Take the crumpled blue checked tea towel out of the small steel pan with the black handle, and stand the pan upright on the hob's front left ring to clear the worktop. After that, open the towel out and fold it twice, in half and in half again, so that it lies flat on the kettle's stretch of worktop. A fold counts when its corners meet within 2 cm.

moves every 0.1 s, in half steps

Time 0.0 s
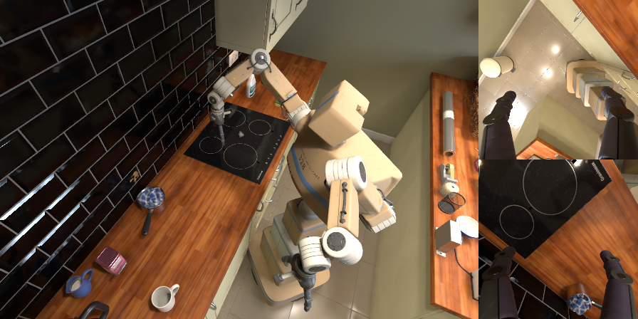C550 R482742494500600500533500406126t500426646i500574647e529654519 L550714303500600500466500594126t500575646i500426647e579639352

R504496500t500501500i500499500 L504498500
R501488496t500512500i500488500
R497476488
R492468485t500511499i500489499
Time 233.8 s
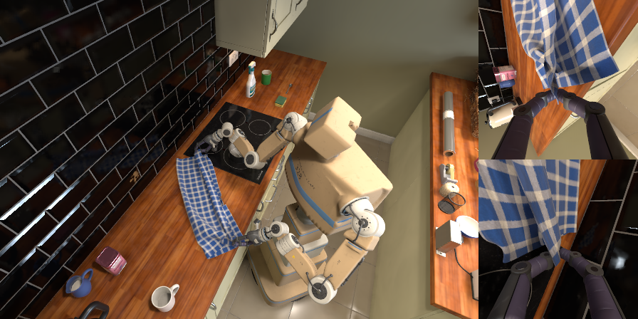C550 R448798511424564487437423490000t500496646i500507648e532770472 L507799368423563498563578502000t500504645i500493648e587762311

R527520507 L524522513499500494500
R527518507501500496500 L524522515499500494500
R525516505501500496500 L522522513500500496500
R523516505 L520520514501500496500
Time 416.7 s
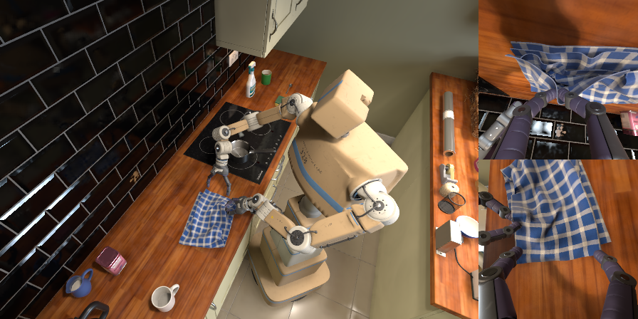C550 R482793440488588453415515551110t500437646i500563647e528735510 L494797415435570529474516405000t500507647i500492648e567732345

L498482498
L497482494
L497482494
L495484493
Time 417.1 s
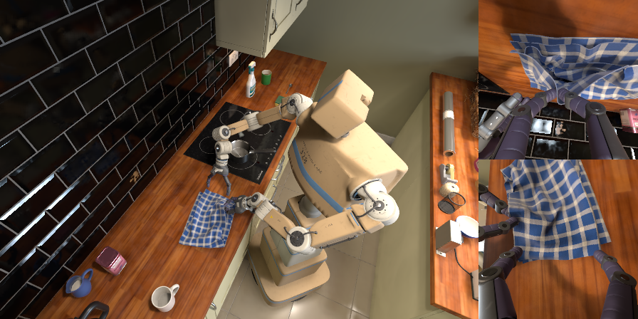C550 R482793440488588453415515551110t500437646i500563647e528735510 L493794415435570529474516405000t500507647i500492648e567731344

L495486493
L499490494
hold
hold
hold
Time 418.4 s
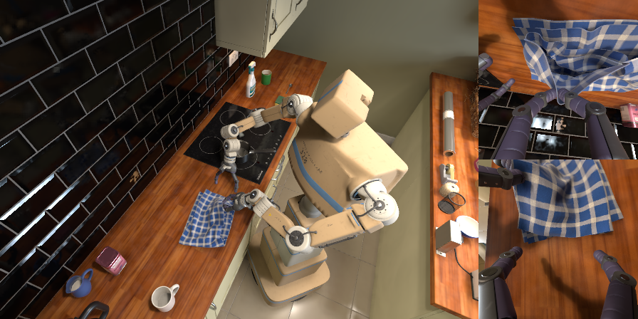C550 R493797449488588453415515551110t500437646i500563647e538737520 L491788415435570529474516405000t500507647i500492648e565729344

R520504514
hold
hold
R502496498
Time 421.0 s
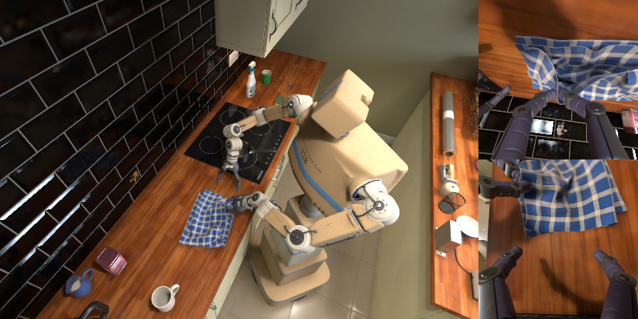C550 R495798450488588453415515551110t500437646i500563647e540737522 L494795416435570529474516405000t500507647i500492648e567732345

L509514491
L509514493
L509512493
L509512493
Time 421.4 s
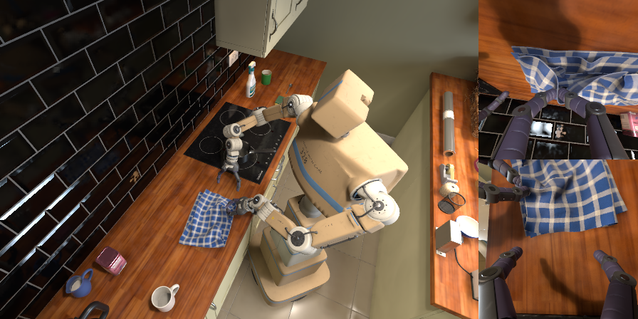C550 R495798450488588453415515551110t500437646i500563647e540737522 L496798415435570529474516405000t500507647i500492648e568733344

L509512493
L509512493
L507510491
L505504493
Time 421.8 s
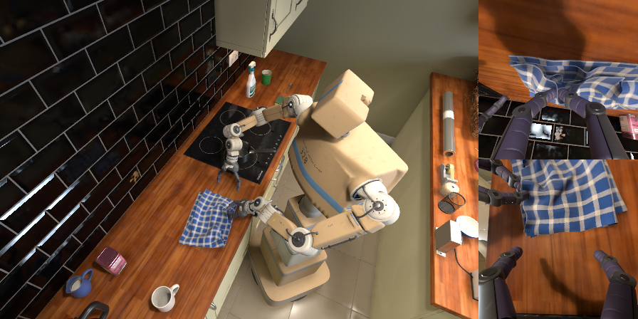C550 R495798450488588453415515551110t500437646i500563647e540737522 L497801414435570529474516405000t500507647i500492648e569734344

hold
hold
hold
L504500498t500490495i500515493
Lt500498497i500506496
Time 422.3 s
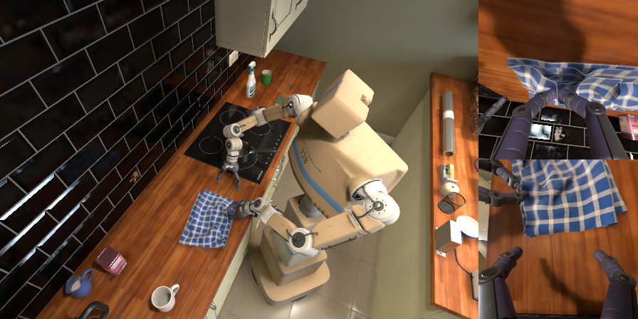C550 R495798450488588453415515551110t500437646i500563647e540737522 L497802413435570529474516405000t500507647i500492648e569735343

L501502496t500507499i500495498
Lt500510499i500492499
L504500498t500510500i500490499
L504500498t500505500i500494500
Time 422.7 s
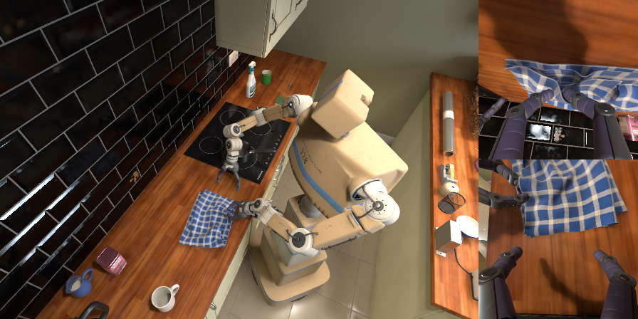C550 R495798450488588453415515551110t500437646i500563647e540737522 L497803413435570529474516405016t500517646i500485646e570735343

L502502498
L504502498
L507502495
L511502493
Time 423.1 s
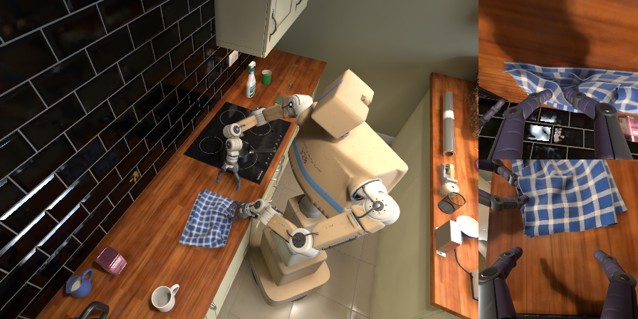C550 R495798450488588453415515551110t500437646i500563647e540737522 L497804412435570529474516405017t500517646i500483646e570735343

L515502492
L519500492
L523498489
L525496487
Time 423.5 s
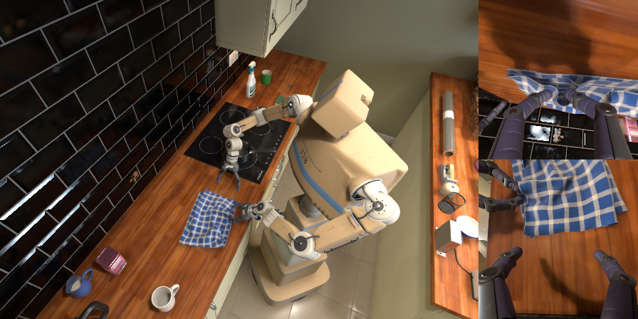C550 R495798450488588453415515551110t500437646i500563647e540737522 L501804410435570529474516405017t500517646i500483646e571736340

L527494489
L527490491
L530482494e502494480
L532478498
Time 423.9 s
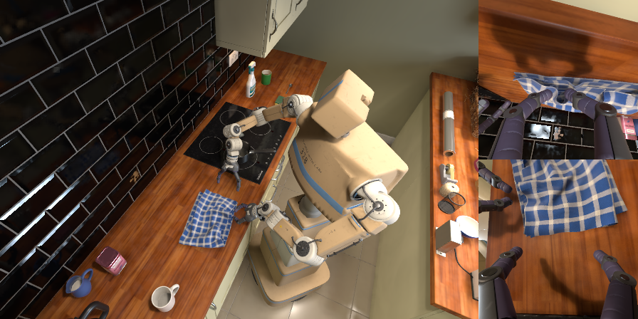C550 R495798450488588453415515551110t500437646i500563647e540737522 L506802409435570529474516405017t500517646i500483646e573736336

L531474506
L525476509
L520478512
L515484510
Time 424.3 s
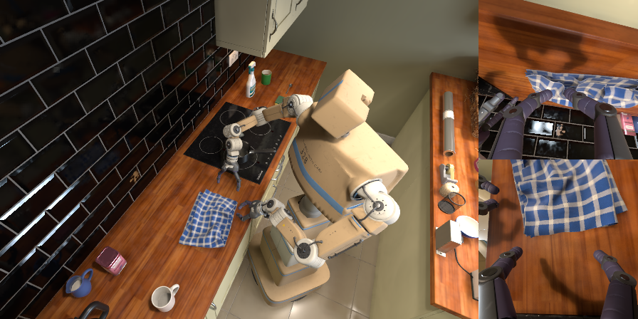C550 R495798450488588453415515551110t500437646i500563647e540737522 L511798411435570529474516405017t500517646i500483646e573736334

hold
hold
hold
R491478491493498509500t500511500i500489500 L497484508496508500500t500495500i500504500
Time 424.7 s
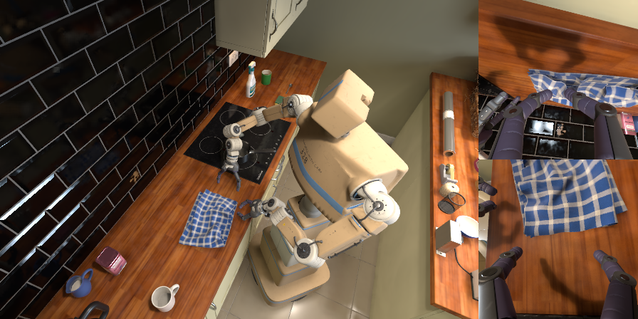C550 R495798450487587453415515551110t500437646i500563647e540737522 L511797411435570529474515405017t500517646i500484646e573736334

R480460484484496520500 L492468517490516503500
R471448481479496527500i500489500e517494526 L489458524486520504500t500495500i500504500
R469446478477496529500t500505500i500489500 L487456524484522504500t500495500i500505500
R464448472477496529500t500504500i500489500 L485458526484522504500t500495500
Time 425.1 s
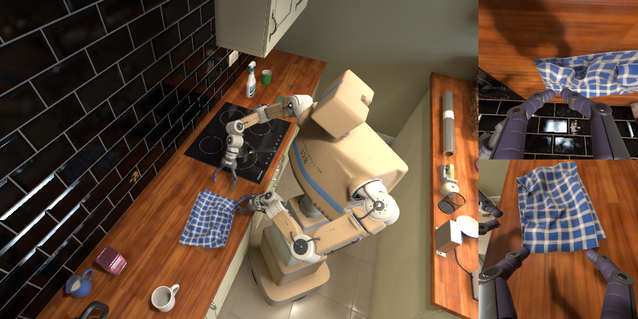C550 R488787446474576441412505546084t500448647i500549647e543736526 L508789417437571532459505409005t500511646i500489646e569733336

R459452465479496527500t500505500i500489500 L483462526486520504500t500495500i500505500
R454460455486498518500t500506500i500495500 L487470524492512501500t500495500i500505500
R447466446t500508500i500495500 L488476520i500505500
R445474442t500508500i500496500 L488482518t500499499i500501499
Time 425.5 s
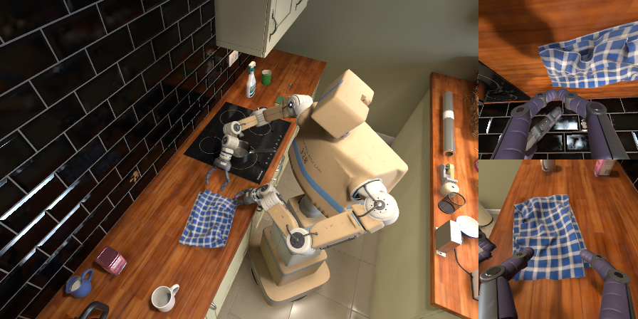C550 R477780436467568434411500545068t500456647i500541647e540738522 L505784422439572533453500412000t500506647i500492647e565729341

R445478442t500498500 L488486520t500492496i500511495
R447480442t500508499i500482497 L488486520t500495498i500506497
R449480444t500504499i500495499 L490486519
R456482453t500514498i500485497 L494488517
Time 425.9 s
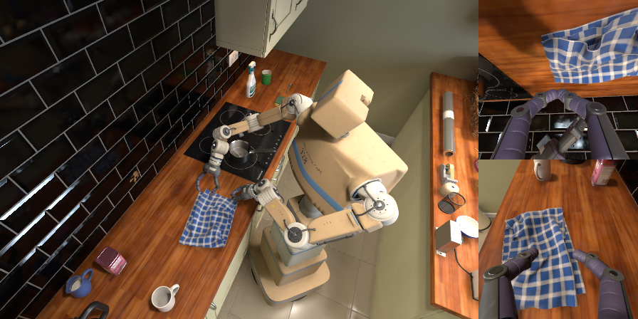C550 R465777425467568434411500545051t500462646i500530645e529736508 L502782426439572533453500412000t500505646i500493646e564728346

R468486466t500499500i500508501 L495490511
R485490480t500498500 L499492506
Rt500495501 Lt500497498i500505498
hold
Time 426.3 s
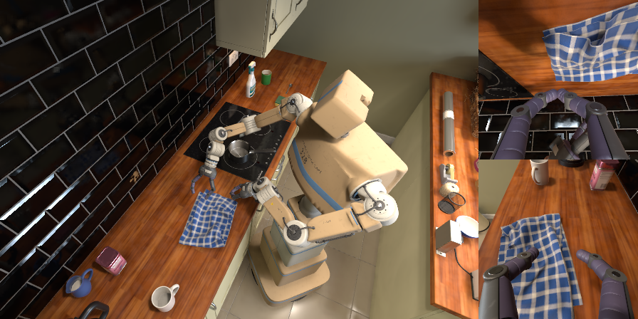C550 R461775421467568435411500545058t500462646i500536646e525735503 L501781427439572533453500412000t500506646i500493646e563727349

hold
R504498500i500501500
R502508500e499510492 L502508498e502510500
R502524500e502532486 L502524498t500497499i500504498e506536501
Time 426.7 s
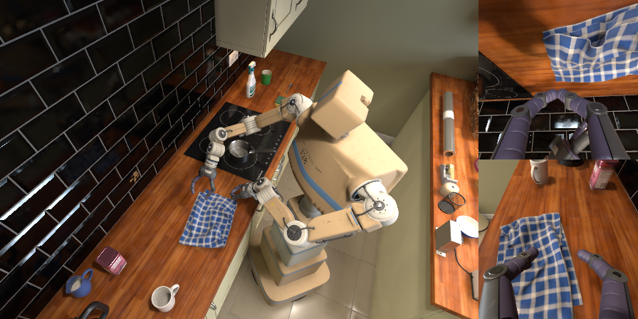C550 R461777422467568435411500545059t500462646i500537646e526735502 L501783427439572533453500412000t500506646i500493646e564728349

R504540500e504550483 L504540498e512556502
R504548498e506556483 L504548498e512562502
R504548498e506554485 L504550500e510558503
R504544500e502550486 L504544500e508554503
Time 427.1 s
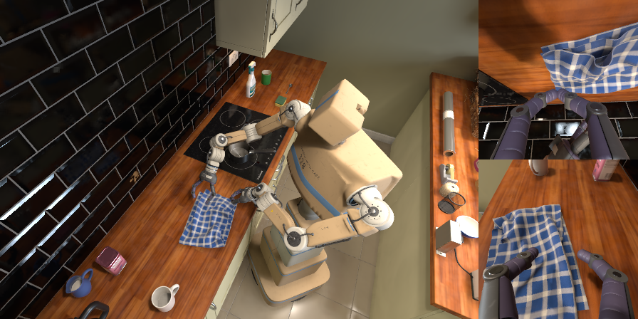C550 R461788421467568435411500545059t500462646i500537646e527747500 L501794427439572533453500412000t500506646i500493646e566740349

R504540500e501548488 L504540500e508554503
R502528500e499544488 L502528500e506550503
Re497532488 Lt500498498e504538503
hold
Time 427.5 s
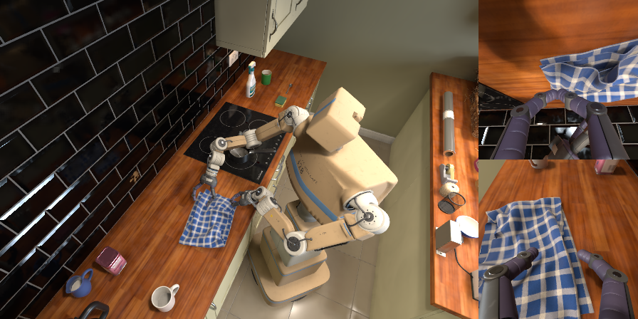C550 R461793422467568435411500545059t500462646i500537646e528756498 L501799427439572533453501412000t500506645i500493646e568751349

R504494498
hold
hold
R502506514t500505500i500495500 L502502498i500503499
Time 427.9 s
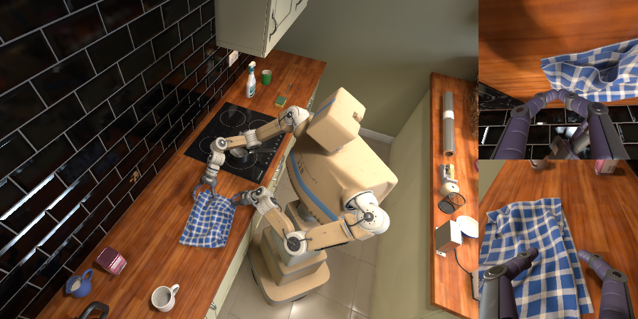C550 R461793422467568435411500545059t500462646i500537646e528756498 L501799427439572533453500412000t500506645i500493646e568751349

R499514528 L504506498
R498516536t500505500 L504510500
R500516536i500497500 L504510500
R500518534t500510498i500486497 L504508500
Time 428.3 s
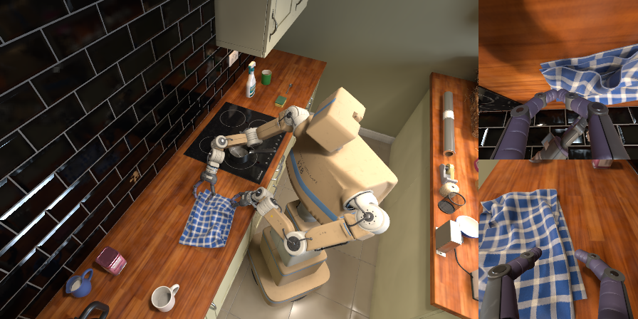C550 R461797429467568435411500545049t500467646i500532646e530757502 L501801427439572533453500412000t500506645i500493646e568751350

R500520532t500504499i500495499 L504508498
R501518522t500510498i500487497 L502506500
R504516514t500496501i500506502 L502506500
R505516509i500506502 L504506500
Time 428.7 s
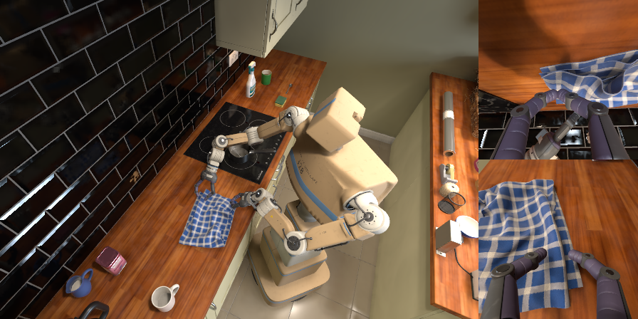C550 R461802434467568435411500545036t500473645i500525645e531757505 L501803428439572533453500412000t500506645i500493646e568751350

R505518509 L504506500
R503518508 L504506500
R503516506 L504504500
R504510503 L504502498
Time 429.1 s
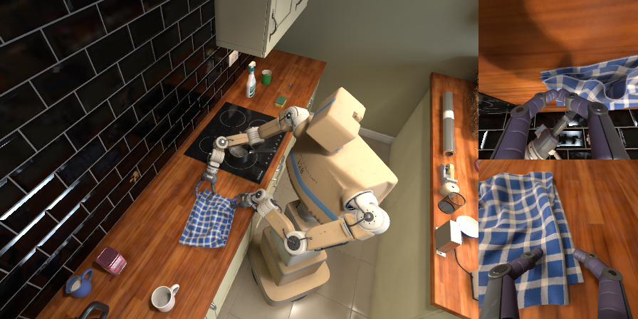C550 R461806435467568435411500545045t500469646i500530647e532758505 L502805428439572533453500412000t500506645i500493646e568752350

Lt500498499
L502498498
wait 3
R504494498
hold
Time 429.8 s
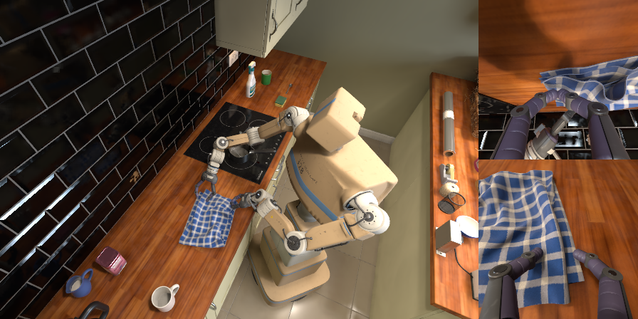C550 R461806435467568435411500545045t500469646i500531647e533758505 L502805428439572533453500412000t500506645i500493646e568752350

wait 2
L504498500
L504502500
L504504500
L502504498t500497499
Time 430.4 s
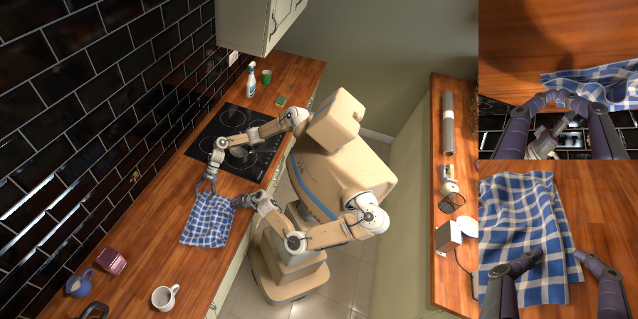C550 R461806435467568435411500545045t500469646i500531647e533758505 L502806428439572533453500412000t500506645i500493646e569752350

L502504498
L504504500
L504504500
L504502500t500493497i500510496
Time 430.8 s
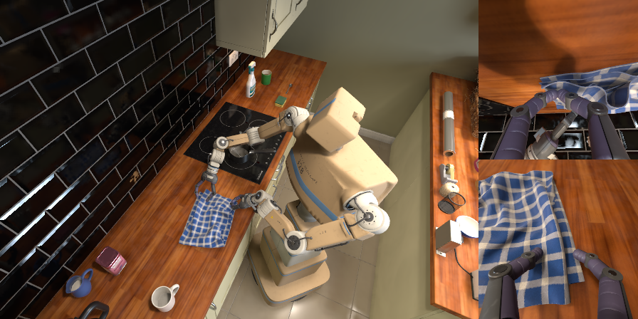C550 R461806435467568435411500545045t500469646i500531647e533758505 L502807428439572533453500412000t500506645i500493646e569752350

L502504500t500484492i500523487
L502504498t500476486i500534477
L504504498
L504504498t500477486
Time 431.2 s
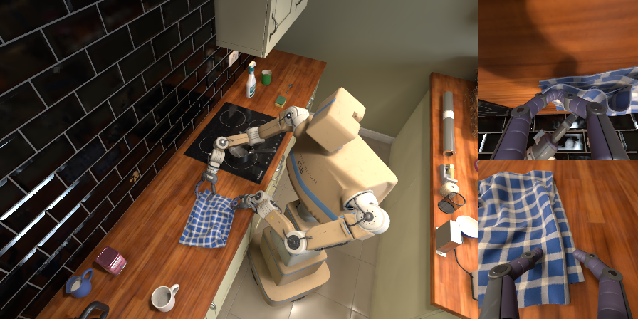C550 R461806435467568435411500545045t500469646i500531647e533758505 L502808428439572533453500412000t500504645i500494646e569752350

Li500534477
L504496500t500477486
hold
hold
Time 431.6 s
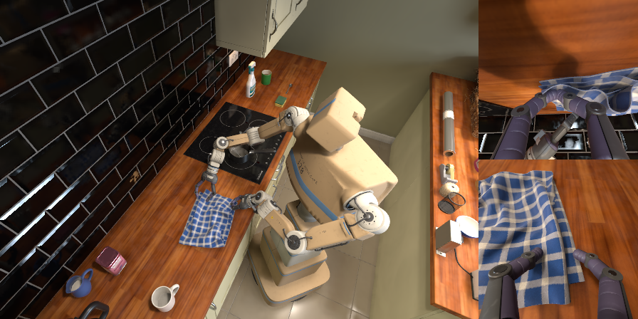C550 R461806435467568435411500545045t500469646i500531647e533758505 L502808428439572533453500412000t500504645i500494646e569752350

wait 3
Rt500505500i500495500
L502498498
Rt500505500i500495500
Rt500505500i500495500
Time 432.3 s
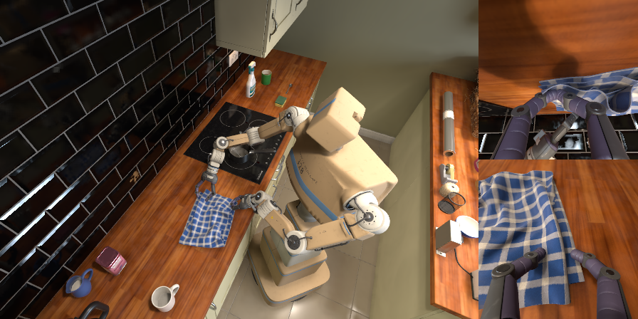C550 R461806435467568435411500545036t500473646i500526647e533758505 L502808428439572533453500412000t500503645i500494646e569752350

Rt500505500i500495500
Rt500505500i500495500
Rt500505500i500495500
Rt500505500i500495500
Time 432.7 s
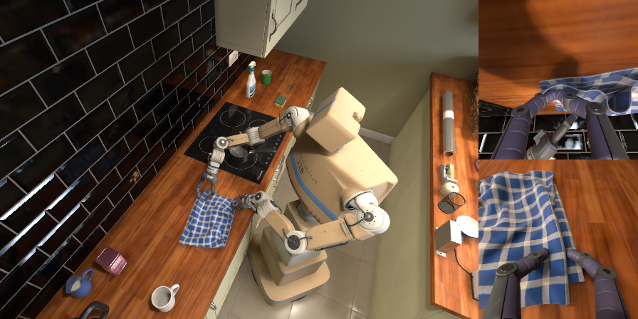C550 R461806435467568435411500545025t500479646i500521647e533758505 L502808428439572533453500412000t500503645i500494646e569752350

Rt500505500i500495500
Rt500505500i500495500
Rt500505500i500495500
Rt500505500i500495500
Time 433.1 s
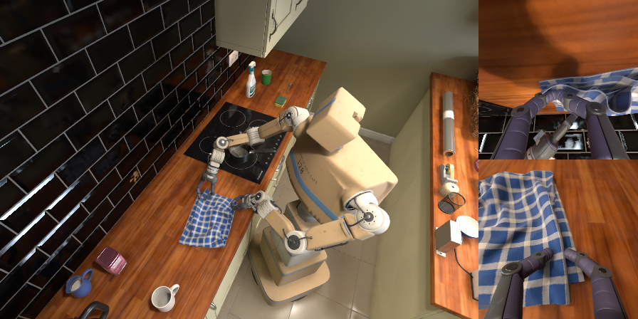C550 R461806435467568435411500545013t500485646i500515647e533758505 L502808428439572533453500412000t500503645i500494646e569752350

Rt500505500i500494500
Rt500505500i500494500
Rt500505500i500494500
Rt500505500i500494500
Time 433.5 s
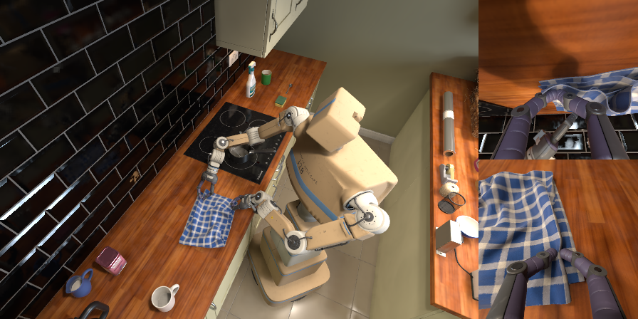C550 R461806435467568435411500545002t500491646i500509647e533758505 L502808428439572533453500412000t500503645i500494646e569752350

Rt500505500i500494500
Rt500506499i500493499
Rt500507499i500494499
Rt500512495i500483492
Rt500521488i500469482
Rt500529482i500458471
Rt500529482
L504500500
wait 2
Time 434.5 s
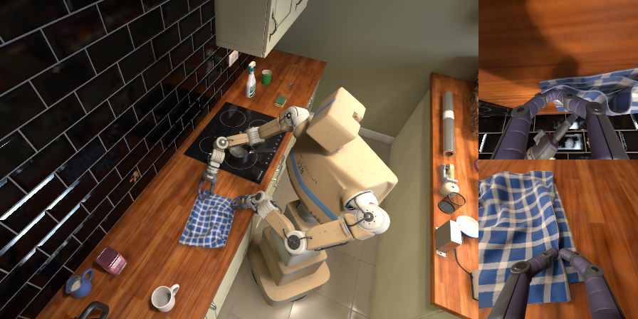C550 R461806435467568435411500545000t500493647i500509648e533758505 L502808428439572533453500412000t500503645i500494646e569752350

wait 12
R500496496
R497494492
R497494488
R497494488
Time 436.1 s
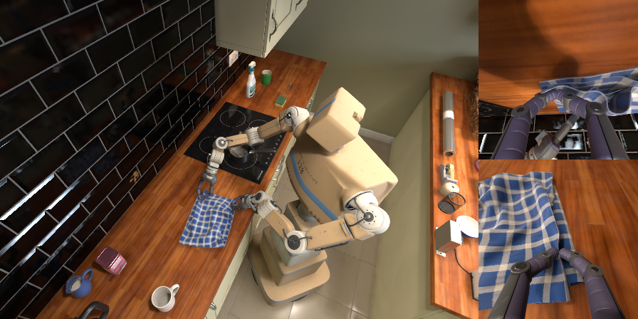C550 R460806434467568435411500545000t500493647i500509648e532758504 L502808428439572533453500412000t500503645i500494646e569752350

R495494491
R493494491
R495496489
R495498489
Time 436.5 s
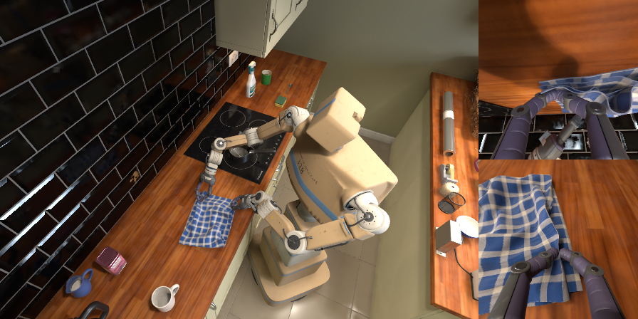C550 R458805432467568434411500545000t500493647i500509648e530757502 L502808428439572533453500412000t500503645i500494646e569752350

R495498491
R495496493
R497496494
hold
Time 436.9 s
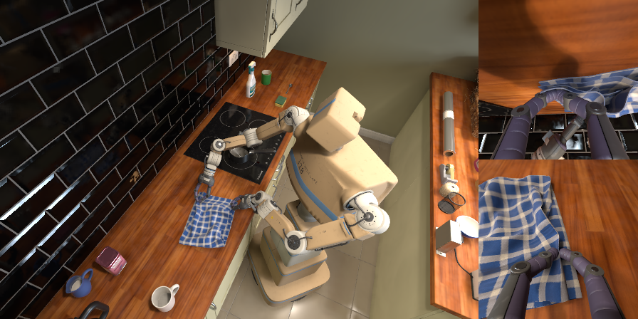C550 R457806431467568435411500545000t500493648i500509648e529757501 L502808428439572533453500412000t500503645i500494646e569752350

hold
R502496500
Ri500459472
Rt500519488i500470481
Rt500499496i500495494
Rt500485499i500513498
Rt500483499i500517499
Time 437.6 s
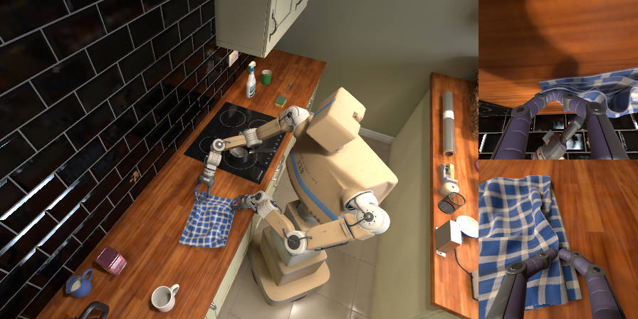C550 R457805431467568435411500545003t500489645i500508645e529757500 L502808428439572533453500412000t500503645i500494646e569752350

Rt500482501i500519501
Rt500493500i500509501
Rt500499500
Rt500502500
Ri500499500
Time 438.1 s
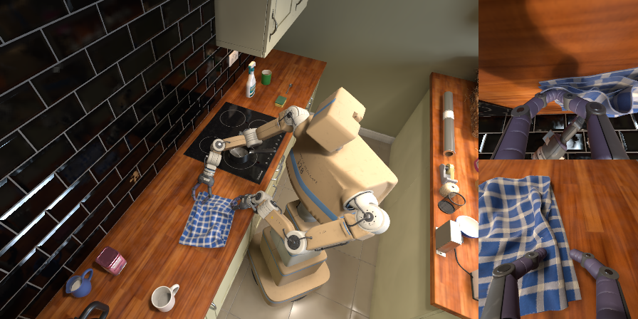C550 R457805431467568435411500545033t500475646i500525647e529757500 L502808428439572533453500412000t500503645i500494646e569752350

hold
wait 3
R496498497
R489498493
R487498492
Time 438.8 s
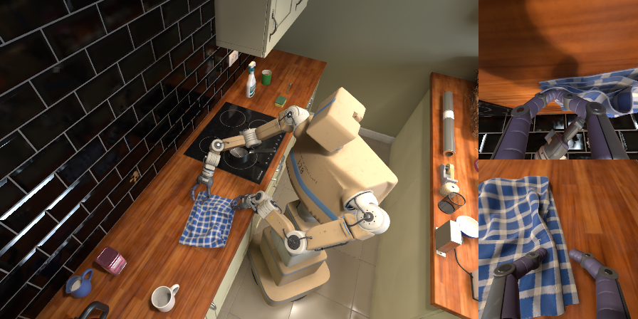C550 R455806430467568434411500545032t500475646i500524647e528756499 L502808428439572533453500412000t500503645i500494646e569752350

R487498492
R488498487
R492498481
R495496474
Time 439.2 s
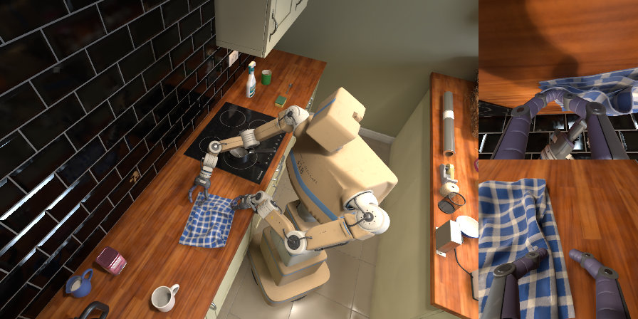C550 R452806427467568434411500545032t500475646i500524647e525754496 L502808428439572533453500412000t500503645i500494646e569752350

R497496472
R499496474
R501498472
R501496472500502500500
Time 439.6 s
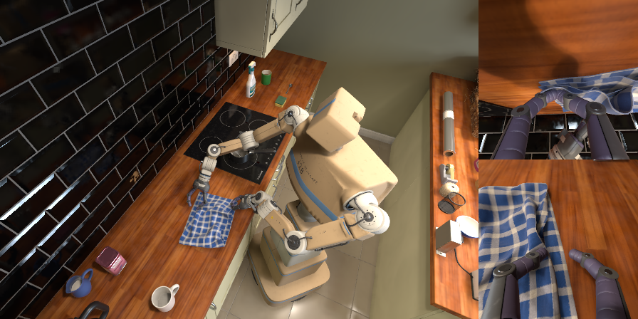C550 R451806422467568435411500545032t500475646i500524647e523753492 L502808428439572533453500412000t500503645i500494646e569752350

R499496472498504502500
R501496472496506502500
R503496473496508502500
R503496471496510502500
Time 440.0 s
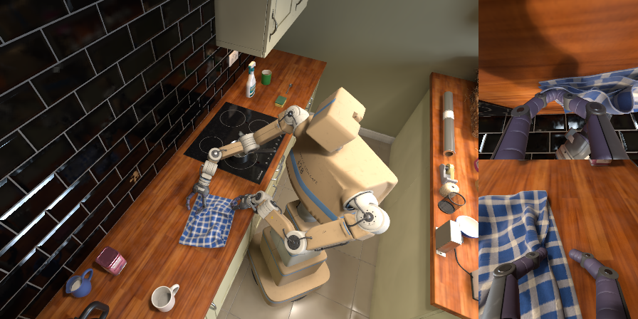C550 R450806416463566435413500549032t500475646i500524647e524755488 L502808428439572533453500412000t500503645i500494646e569752351

R503496471496510502500
R501496472496508502500
R501496472498506502500
R499496472498504502500
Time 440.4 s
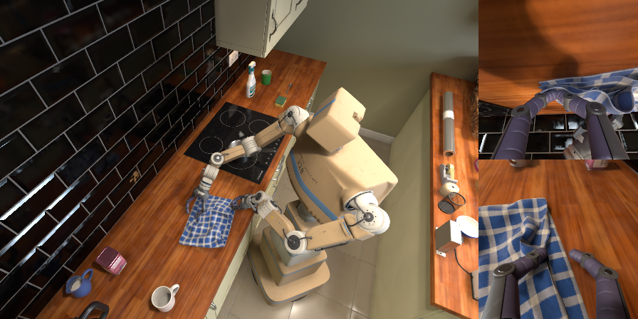C550 R449806410459564435416500554032t500475646i500524647e526757485 L502808428439572533453500412000t500503645i500494646e569752351

R499496472
R497496472
R497496472
R495494474
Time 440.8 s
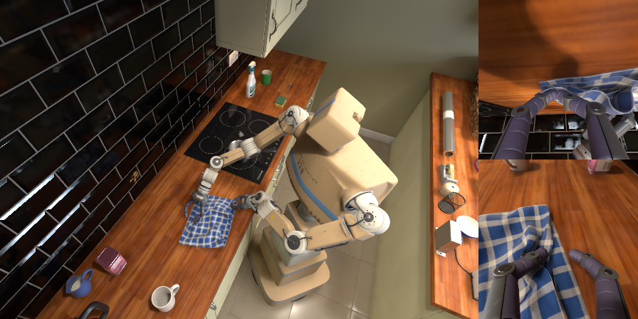C550 R448806404459564435416500554032t500475646i500524647e525755480 L502808428439572533453500412000t500503645i500494646e569752351

R497494474
R495494474500504502500
R495496474498506502500
R493496473496508502500
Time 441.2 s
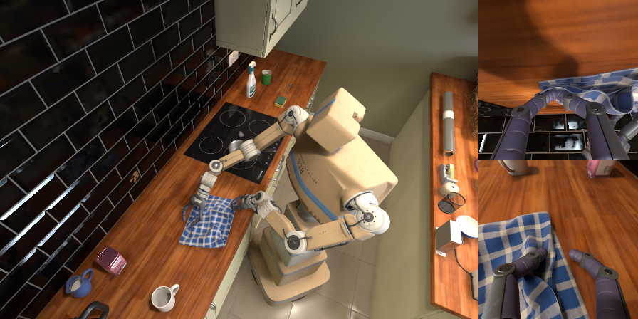C550 R446806399456563436417500556032t500475646i500524647e524753475 L502808428439572533453500412000t500503645i500494646e569752351

R491496475496510502500
R493492475496512502500
R493490479497512504500
R492480483
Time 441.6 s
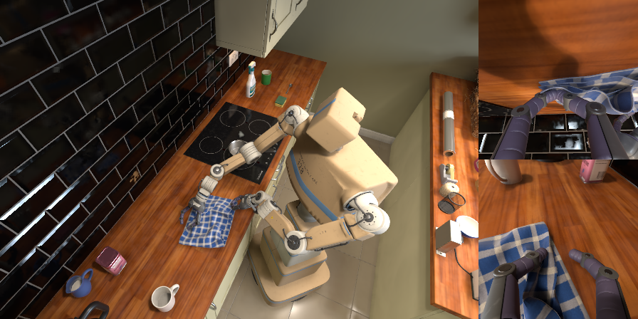C550 R443805394450560438422500562032t500475646i500524647e525753470 L502808428439572533453500412000t500503645i500494646e569752351

R492470485
R493464489
R495466493
R498476496
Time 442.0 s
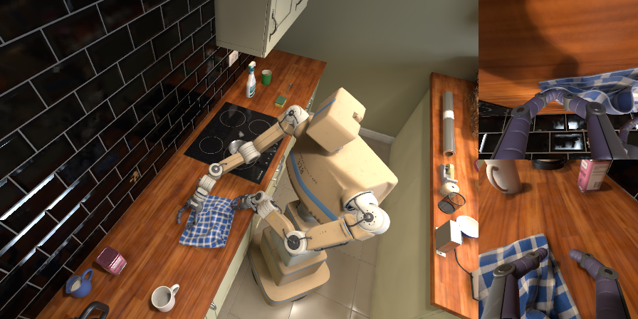C550 R441799392450560438422500562032t500475646i500524647e523751468 L502808428439572533453500412000t500503645i500494646e569752351

hold
R504494500
hold
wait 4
R504496501
